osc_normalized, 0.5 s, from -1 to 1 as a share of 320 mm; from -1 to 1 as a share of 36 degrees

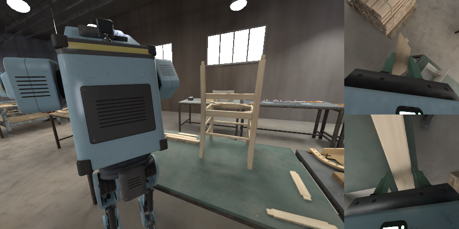R 354 -52 626, 0 0 -100, -53 85 0, 60. L 421 335 1140, 25 43 -87, 86 -50 -1, 34. Base. Camera -675 87 1248, 84 -49 -24, -51 -86 -4

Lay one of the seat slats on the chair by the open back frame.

[0.000, 0.001, 0.053, 0.000, 0.000, 0.000, 0.25, 0.000, 0.000, 0.000, 0.000, 0.000, 0.000, 0.56, 0.000, 0.000, 0.000]
